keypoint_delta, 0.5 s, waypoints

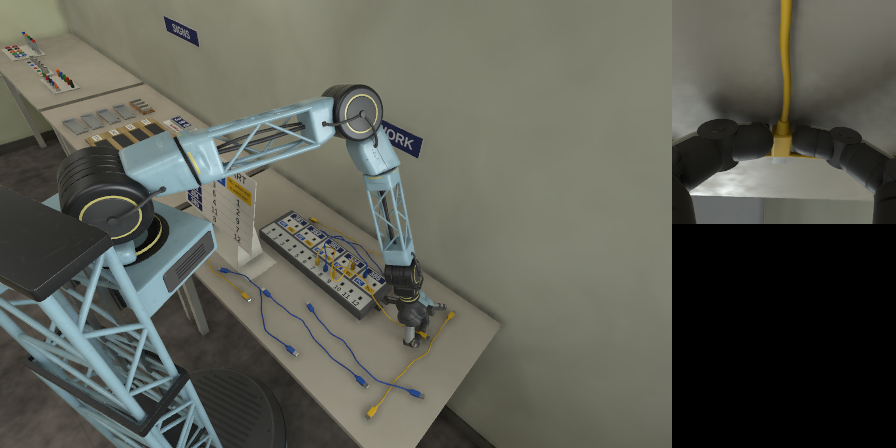R 334 1044 612, 36 92 -15, 52 -7 85, 12, tips 0 -20 157, 30 121 160, 0 16 160, -30 120 161. Base. Camera 1050, 4 69 73, 100 -6 0

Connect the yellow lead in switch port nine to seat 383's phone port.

R482515511543473480539472472t500500500i500498501m500499500r500500500 B500500500
